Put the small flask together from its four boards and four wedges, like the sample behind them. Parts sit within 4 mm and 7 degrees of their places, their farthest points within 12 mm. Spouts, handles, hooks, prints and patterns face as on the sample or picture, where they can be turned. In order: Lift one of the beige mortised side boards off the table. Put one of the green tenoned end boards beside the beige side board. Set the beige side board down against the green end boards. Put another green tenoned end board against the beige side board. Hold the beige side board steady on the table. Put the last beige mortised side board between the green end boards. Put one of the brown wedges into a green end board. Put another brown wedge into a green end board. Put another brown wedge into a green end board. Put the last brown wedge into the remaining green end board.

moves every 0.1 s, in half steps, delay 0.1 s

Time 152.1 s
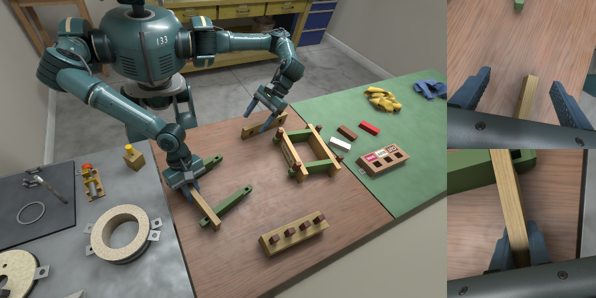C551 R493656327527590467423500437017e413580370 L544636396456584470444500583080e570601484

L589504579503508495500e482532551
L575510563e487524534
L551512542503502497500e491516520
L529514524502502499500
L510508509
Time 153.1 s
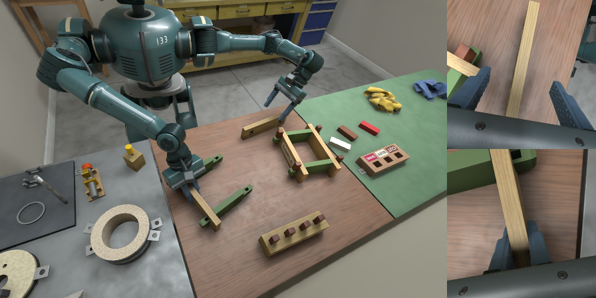C551 R493656327527590467423500437017e413579370 L563638413457586474449500586080e565609497

L468562479502500499460
L463576476502500501460
L468564481500500500460
L480542489498500499460
L491520496500500500460
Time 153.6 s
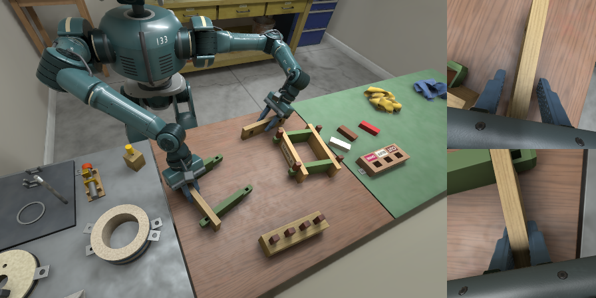C551 R493656327527590467423500437017e413579370 L555653408457587475449500586038e566607496

L499506498500500500466
L501500498
hold
hold
L500496500
L499486498500498500500
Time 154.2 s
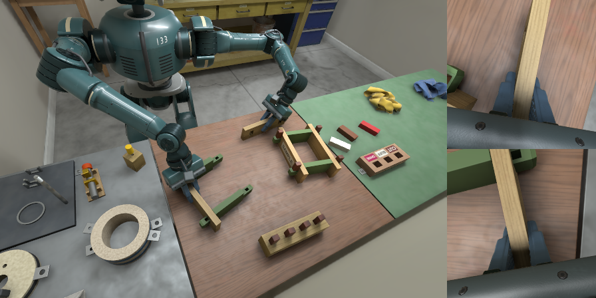C551 R493656327527590467423500437017e413579370 L555655407458587475449500586018e566607495

L498474493500494500500
L492450481500482500500
L486428465500468500500
L479410445500452500500
L473402431500438500500
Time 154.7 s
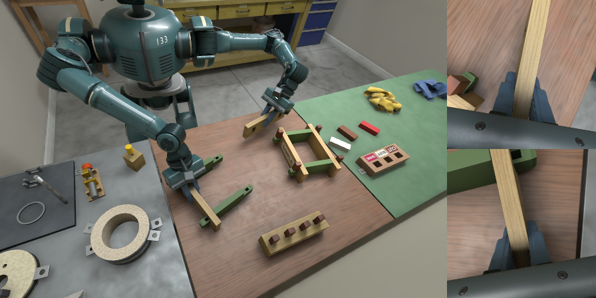C551 R493656327527590467423500437017e413579370 L553643402463587468435500576017e567606495

L471398422500428500500
L470402418500424500500
L467416413498424499500
L462436407498424499500e506430398
L459472403498422501500
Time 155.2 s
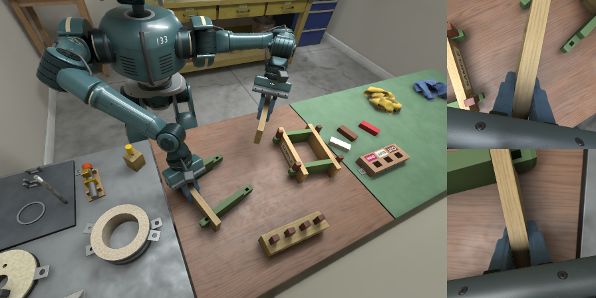C551 R493656327527590467422500437017e413579370 L546620383488587452404501527017e571597478

L462506401498422501500
L462548407499422502500
L467572419500426500500
L474584435500434500500
L482580452500448500500e462498407
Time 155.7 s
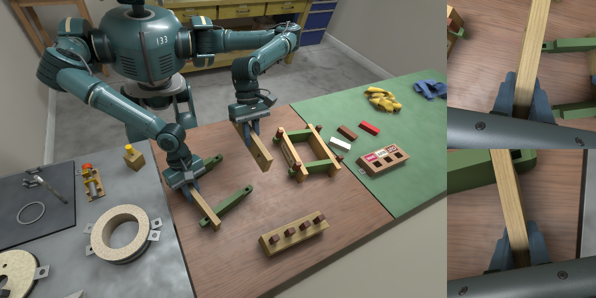C551 R493656327527590467423499437017e413579370 L535626357524586455411501454017e566581446

L491562473500466500500e474504442
L495542486500480500500e485504469
L499520496
hold
hold
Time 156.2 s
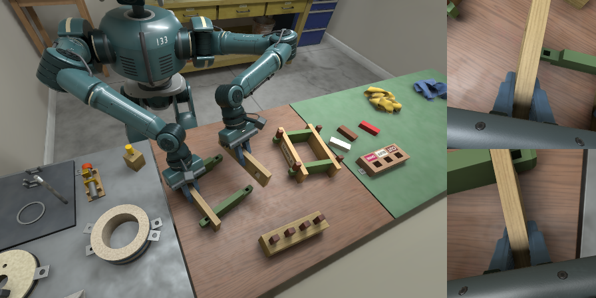C551 R493656327527590467423500437017e413580370 L533638351533586461423501436017e560582432

hold
hold
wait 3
L501516502499498502500
L501532502
L501554504500496500500
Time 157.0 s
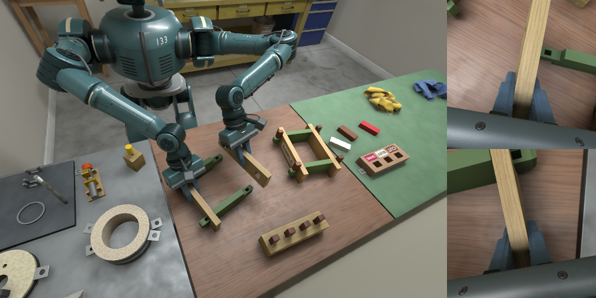C551 R493656327527590467423500437017e413580370 L533640351533586462424500435017e560582432

L499564504500494500500
L497564503499494502500
L494550498499496502500
R500504500 L491530496
L490514491500498500500
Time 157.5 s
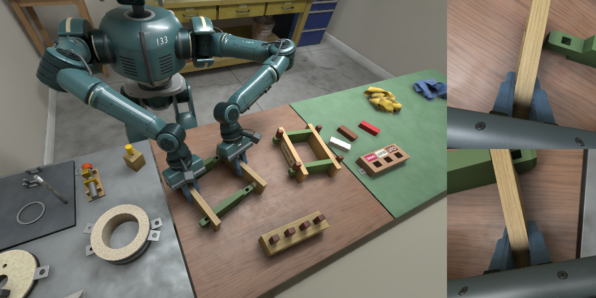C551 R493656327527590467423500437017e413580370 L532654352534587463427499432017e560588429

L494502492
R499504502 L500502494
R499504502 L502502494
L502502494500500500500
L500502494500504500500
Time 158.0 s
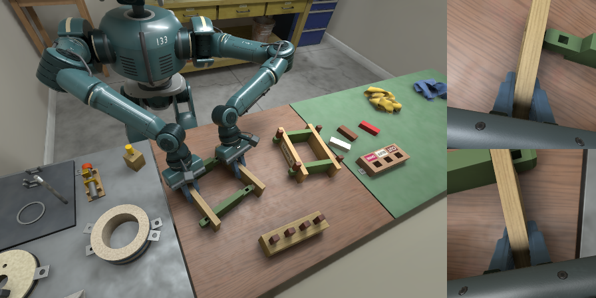C551 R493656327527590467423499437017e413580370 L532655350534587463427499432018e559589427

L498502493500506500500e500496500
L495502495499506502500e497494497
R501504502 L495500495
R503504503 L493500494500502500500
L491500494
